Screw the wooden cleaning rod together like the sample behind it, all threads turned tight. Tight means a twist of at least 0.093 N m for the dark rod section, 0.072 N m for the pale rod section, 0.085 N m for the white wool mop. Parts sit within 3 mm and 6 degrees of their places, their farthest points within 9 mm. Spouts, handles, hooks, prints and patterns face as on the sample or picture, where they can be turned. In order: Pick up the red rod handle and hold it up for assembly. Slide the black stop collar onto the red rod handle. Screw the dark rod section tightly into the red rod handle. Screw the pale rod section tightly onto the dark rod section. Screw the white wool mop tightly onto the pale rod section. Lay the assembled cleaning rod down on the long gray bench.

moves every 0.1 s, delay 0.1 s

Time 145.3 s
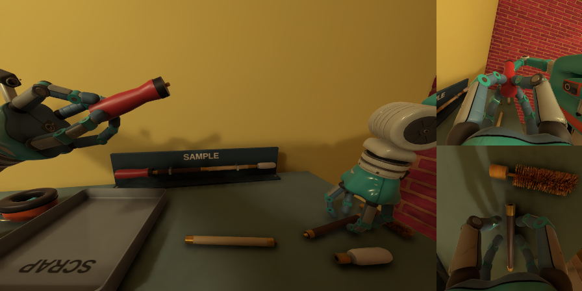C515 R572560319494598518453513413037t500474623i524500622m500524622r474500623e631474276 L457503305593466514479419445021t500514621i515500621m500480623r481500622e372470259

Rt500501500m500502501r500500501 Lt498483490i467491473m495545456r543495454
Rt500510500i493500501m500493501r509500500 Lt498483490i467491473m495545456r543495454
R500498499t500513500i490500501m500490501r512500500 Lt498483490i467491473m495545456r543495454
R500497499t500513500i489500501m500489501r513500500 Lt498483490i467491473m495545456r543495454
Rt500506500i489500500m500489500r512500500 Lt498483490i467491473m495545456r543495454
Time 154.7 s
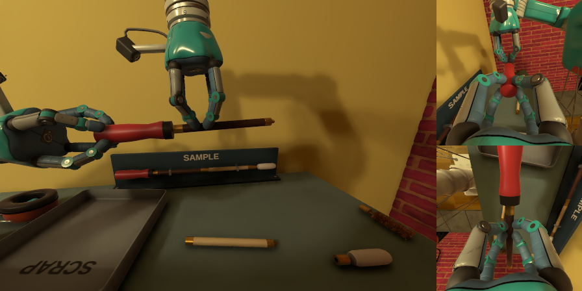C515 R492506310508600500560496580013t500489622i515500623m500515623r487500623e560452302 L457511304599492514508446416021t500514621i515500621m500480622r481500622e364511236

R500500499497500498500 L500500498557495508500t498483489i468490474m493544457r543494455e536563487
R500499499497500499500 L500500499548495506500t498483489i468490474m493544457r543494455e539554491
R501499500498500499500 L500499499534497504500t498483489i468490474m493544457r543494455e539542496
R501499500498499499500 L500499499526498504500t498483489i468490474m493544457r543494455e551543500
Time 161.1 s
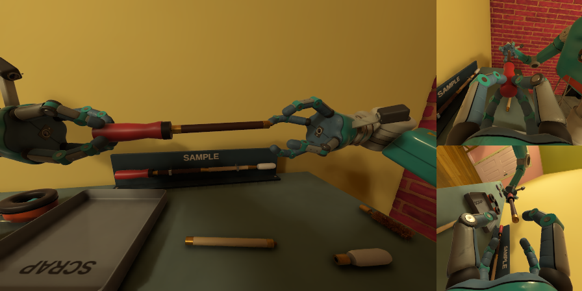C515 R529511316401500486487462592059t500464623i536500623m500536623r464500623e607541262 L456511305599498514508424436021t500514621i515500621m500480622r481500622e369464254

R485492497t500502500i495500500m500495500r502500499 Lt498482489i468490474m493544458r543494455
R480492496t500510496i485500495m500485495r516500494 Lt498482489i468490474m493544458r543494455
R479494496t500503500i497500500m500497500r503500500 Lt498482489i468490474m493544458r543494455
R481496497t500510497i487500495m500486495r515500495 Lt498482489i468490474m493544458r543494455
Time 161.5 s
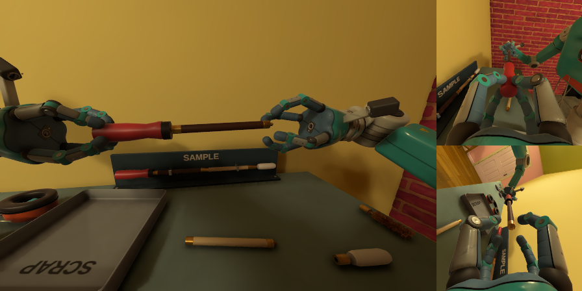C515 R523509315401500486487462592038t500474622i526500622m500526622r475500622e605541265 L456511305599498514508424436021t500514621i515500621m500480622r481500622e369464254

R486497497t500520490i473500484m500473484r527500484 Lt498482489i468490474m493544458r543494455
R492498498t500504499i493500498m500493498r507500498 Lt498482489i468490474m493544459r543494456
Rt500491504i511500506m500511506r488500506 Lt498482489i468490474m493544459r543494456
R499499499t500487506i515500507m500517508r484500507 Lt498482489i468490475m493544459r543494456
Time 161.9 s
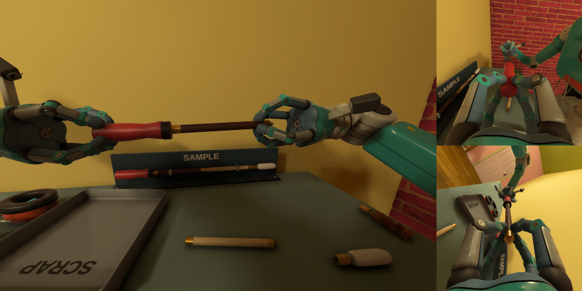C515 R517508314401500486487462592009t500487618i512500617m500510616r489500617e602541266 L456511305599498514508424436021t500514621i515500621m500480622r481500622e369464253

Rt500491503r486500505 Lt498482488i468490474m493544458r543494455
Rt500498501i504500502m500505502r495500502 Lt498482489i468490474m493544459r543494456
Rt500506500i495500500m500495500r505500500 Lt498482489i468490474m493544459r543494456
Lt498482489i468490474m493544459r543494455
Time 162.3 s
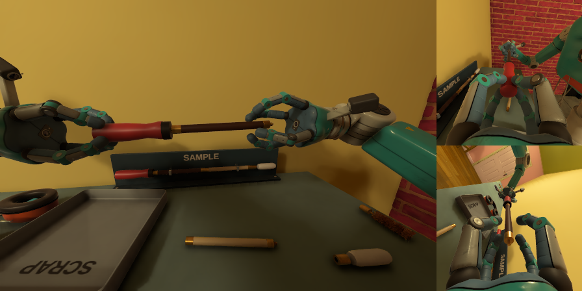C515 R517508314401500486487462592037t500475623i525500624m500525624r475500624e602541266 L456511305599498514508424436021t500514621i515500621m500480622r481500622e369464254

Rt500506499i493500499m500493499r507500499 Lt498482489i468490474m493544459r543494455
Rt500506500i494500500m500494500r506500500 Lt498482489i468490474m493544459r543494456
Rt500505500i495500500m500494500r506500500 Lt498482489i468490474m493544459r543494456
Rt500505500i495500500m500495500r505500500 Lt498482489i468490474m493544459r543494455
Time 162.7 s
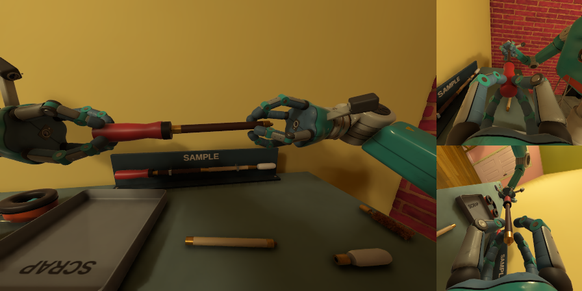C515 R517508314401500486487462592022t500483623i518500623m500518623r482500623e602541266 L456511305599498514508424436021t500514621i515500621m500480622r481500622e369464254

Rt500505500i494500500m500494500r506500500 Lt498482489i468490474m493544459r543494455
Rt500505500i494500500m500494500r506500500 Lt498482489i468490474m493544459r543494455
Rt500505500i494500500m500494500r506500500 Lt498482489i468490474m493544459r543494455
Rt500502499i497500498m500496498r503500498 Lt498482489i468490474m493544459r543494456
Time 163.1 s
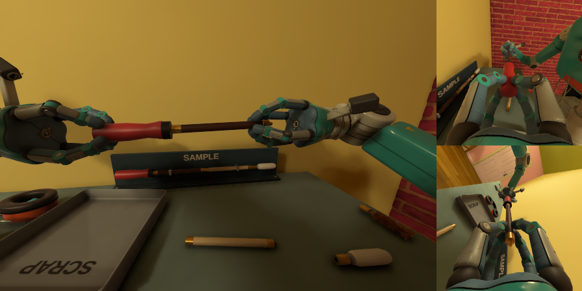C515 R517508314401500486487462592011t500488624i513500624m500513624r488500624e602541266 L456511305599498514508424436021t500514621i515500621m500480622r481500622e369464254

Rt500516489i477500484m500476483r523500484 Lt498482489i468490474m493544459r543494456
Rt500528478i463500466m500462465r537500465 Lt498482489i468490474m493544459r543494455
R500498499497500500500t500533470i458500454m500458453r542500453 L500498499503500500500t498482489i468490474m493544459r543494455
R500499499484501498500i459500455r541500455 L500498498516500502500t498482489i468490474m493544459r543494456
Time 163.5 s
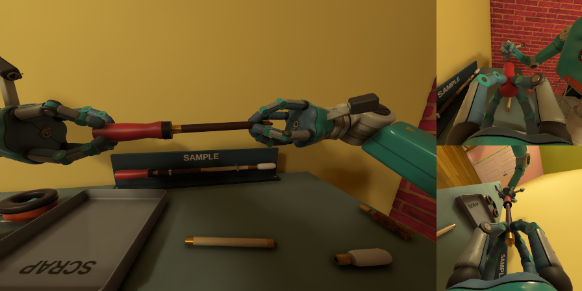C515 R517508314401500486487463592007t500490623i511500623m500510623r490500623e602541266 L456510305599498514508424435021t500514621i515500621m500480622r481500622e369464254

R501499499469501495500t500531472i460500456m500459455r540500456 L499499498531499504500t498482489i468490474m493544459r543494456
R501500498455500493500 L499499498545498506500t498482488i468490474m493544459r543494455
R501500499446500492500 L499499497554498508500t498482488i468490474m493544459r543494455e493510492
R501500499442500491500 L499500498558498509500t498482488i468490474m493544459r543494455
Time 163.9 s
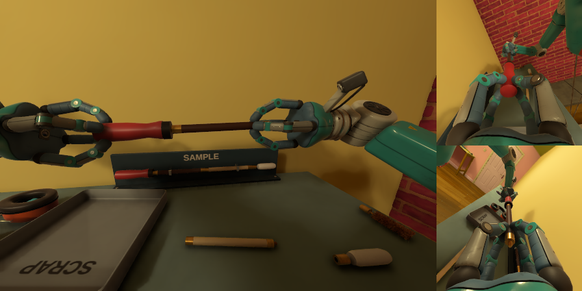C515 R517508314401500486487514598006t500490622i510500622m500510623r490500622e606539267 L456510304599498515513466407021t500514621i515500621m500480622r481500622e367467252

R501500499441500490500 L500500498560499509500t498482489i468490474m493544459r543494456
R501501498441501490500 L499500498560499509500t498482489i468490474m493544459r543494456
R501501498441501490500e519478504 L499500499559498508500t498482489i468490474m493544459r543494456
R502501499441501490500 L499500499559498508500t498482489i468491474m493544459r543494456
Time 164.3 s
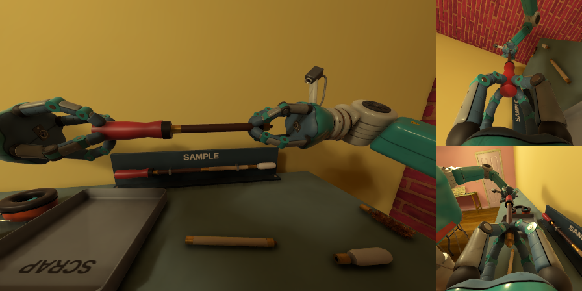C515 R516509314401502487494585552006t500490622i510500622m500510623r490500622e613532269 L456511304599498515514551415021t500514621i515500621m500480622r481500622e364472248

R502500500441501490500 L499500500559499509500t498482489i468491474m493544459r543494456
R501500499441501491500 L498501500559499509500t498482489i468491474m493544459r543494456
R501500499442501491500 L498500500559499508500t498482489i468491474m493544459r543494456
R502499499441501490500 L498500500560498508500t498482489i468491474m493544459r543494456e498515495
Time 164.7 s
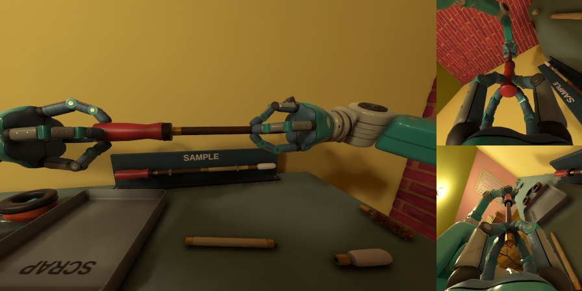C515 R516510313401502486507594468006t500491622i510500622m500510623r490500622e620523271 L456512304599498514504599486021t500514621i515500621m500480622r481500622e362480246

R502499500441501490500 L499500501559498509500t498482489i468491474m493544459r543494456
R502499500441502491500 L499499501559498509500t498482489i468491474m493544459r543494456
R502499500441502491500 L498499500559499509500t498482489i468491474m493544459r543494456
R501498499442501491500 L498499500559499508500t498482488i468491474m493544459r543494455
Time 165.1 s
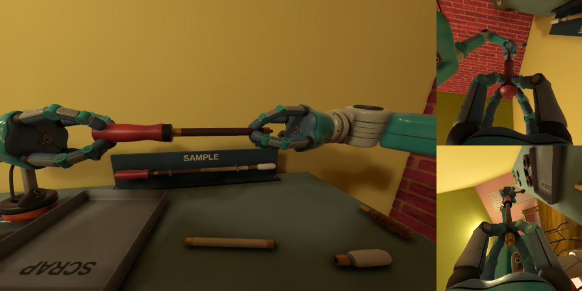C515 R516510313401502485515535407006t500490622i510500622m500510623r490500622e624514274 L457512304599498514492574567021t500514621i515500621m500480622r481500622e361487243

R502498500441501491500 L498499501559498508500t498482488i468491474m493544459r543494455
R502499500441501491500 L498498501559498508500t498482488i468491474m493544459r543494455
R502499500441501490500 L498498501559498509500t498482488i468491474m493544459r543494455
R502498499441501490500 L498498500559498509500t498482488i468491474m493544459r543494455
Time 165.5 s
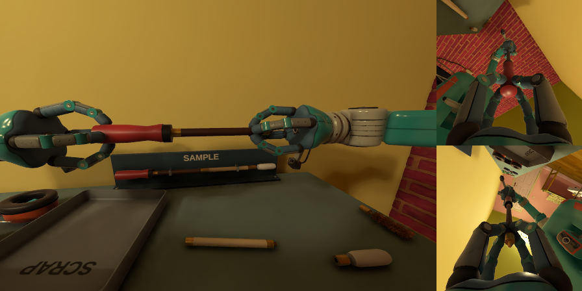C515 R516510313401501485513449415006t500490622i510500622m500510623r490500622e626504277 L456512305599497514486495599021t500514621i515500621m500480622r482500622e361496241

R502498499444502491500 L498497500556498508500t498482488i468491474m493544459r543494455e501517493
R502499500455502493500e501481505 L498497500546499506500t498482488i468491474m493544459r543494455
R502499500464501494500 L498498500536499505500t498482488i468491474m493544459r543494455
R502499500469500495500 L498498500531499504500t498482488i468491474m493544459r543494455
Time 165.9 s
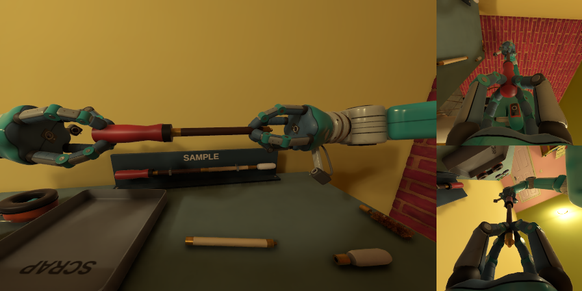C515 R516510314401501485503404472006t500490622i510500622m500510623r490500622e627495280 L456511305599498513489428568021t500514621i515500621m500480622r482500622e362503239

R503499499471500495500i460500457m500459454 L498498499530499504500t498482488i468491474m493544459r543494455
R503499499470501495500 L498498499530499504500t498482488i468491474m493544459r543494455
R502498500470501495500 L498498498530499504500t498482488i468491474m493544459r543494455
R502498500471501495500 L498498499530499504500t498482488i468491474m493544459r543494455
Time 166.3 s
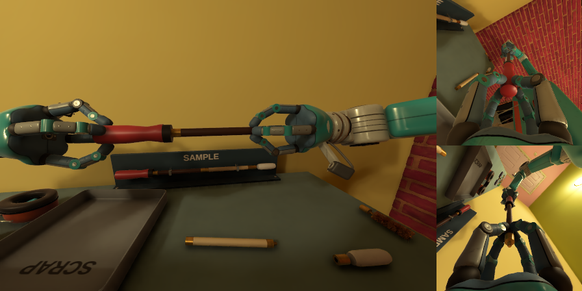C515 R516510313401501486496402517006t500490622i510500622m500510623r490500622e626491281 L457511305599498514494405530021t500514621i515500621m500480622r482500622e364508237

R503499500471501495500 L498498499530499504500t498482488i468491474m493544459r543494455
R503499499470501495500 L498498499530499504500t498482489i468491474m493544460r543494456e503510496
R502499499470500495500 L498498498530499504500t498482488i468491473m493544459r543494455
R502499500470500495500 L498498498530499504500t498482488i468491473m493544459r543494455
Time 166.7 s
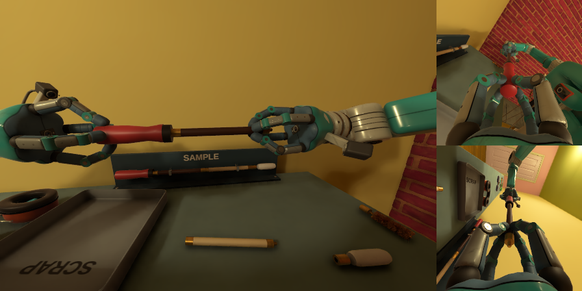C515 R516510313401501486491419558006t500490622i510500622m500510623r490500622e626486282 L457511305599498514500401485021t500514621i515500621m500480622r482500622e365513236

R503499500470501495500 L498498498530499504500t498482488i468491474m493544459r543494455
R503499499470501495500 L498498499530499504500t498482489i468491474m493544460r543494456
R503499499470501496500 L498498499530500504500t498482489i468491474m493544460r543494456
R502499500470501496500 L498499499530500504500t498482488i468491473m493544459r543494455
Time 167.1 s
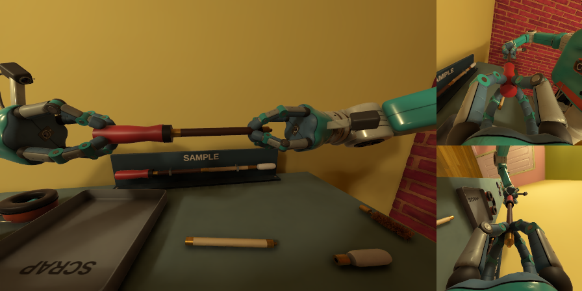C515 R516510313401502486487453587006t500490622i510500622m500510623r490500622e625482283 L457511305599498514507417444021t500514621i515500621m500480622r481500622e367518234

R502499500470500495500 L498499499530499504500t498482488i468491473m493544459r543494455
R503499499471500495500 L498499498530499504500t498482488i468491473m493544459r543494455e505510496
R503499499471501495500 L498498498530499504500t498482489i468491474m493544460r543494456
R503499500470501495500 L498498498530499504500t498482488i468491473m493544459r543494455
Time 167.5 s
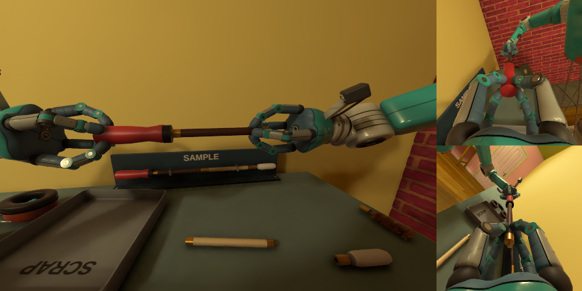C515 R516510313401502486486496599006t500490622i510500622m500510623r490500622e624479285 L457511304599498514512450414021t500514621i515500621m500480622r482500622e370523233

R503499500470500495500 L497499499530500504500t498482488i468491473m493544459r543494455
R502499500470500495500 L497499499531500504500t498482488i468491473m493544459r543494455
R503499500471501496500 L498499499529499504500t498482488i467491473m493544459r543494455
R500499499510500502500 L500498499489500498500t498482488i467491473m493544459r543494455
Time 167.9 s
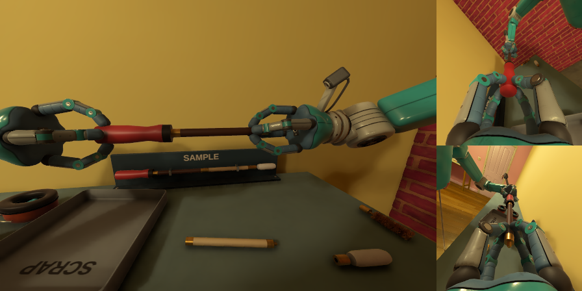C515 R516510314401502486488539591007t500490622i510500622m500510623r490500622e622475286 L457511304599498515514493401021t500514621i515500622m500480622r482500622e374529232

R500499498522499503500 Lt498482488i467491473m493544459r543494455
Ri460500458 Lt498482489i467491474m493544460r543494456
R501498499 L500499499t498482489i467491474m493544460r543494456
Lt498482489i467491474m493544460r543494456
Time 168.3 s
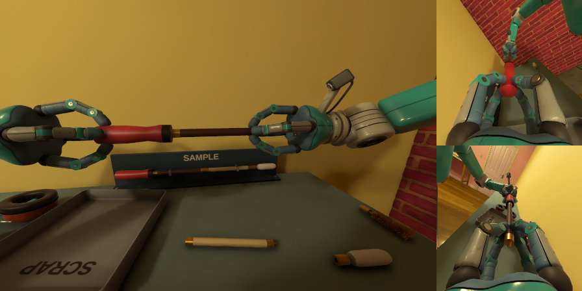C515 R516510313401502486487526596006t500490622i510500622m500510623r490500622e623476285 L457511304599498515514478403021t500514621i515500621m500480622r482500622e373528232

R501498499497500500500 L500499499503500500500t498482489i467491474m493544460r543494456
R501498499490500498500 L500499499511500502500t498482488i467491473m493544459r543494456
R500499499487500498500 L500499499513500502500t498482488i467491473m493544459r543494456
L500498499508500501500t498482488i467491473m493544459r543494456
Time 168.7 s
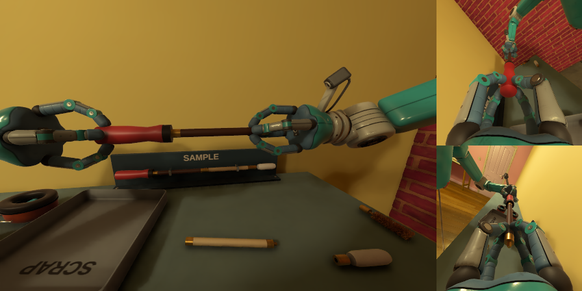C515 R516510313401502486488536593006t500490622i510500622m500510623r490500622e623475286 L457511304599498515514489402021t500514621i515500621m500480622r482500622e374529232

Lt498482488i467491473m493544459r543494456
L500498499t498482488i467491473m493544459r543494456
Lt498482488i467491473m493544459r543494456
R501498499t500519487i473500481m500471478r528500480 Lt498482488i467491473m493544459r543494456
Rt500502499i497500499m500497499r503500499 Lt498482488i467491473m493544459r543494456
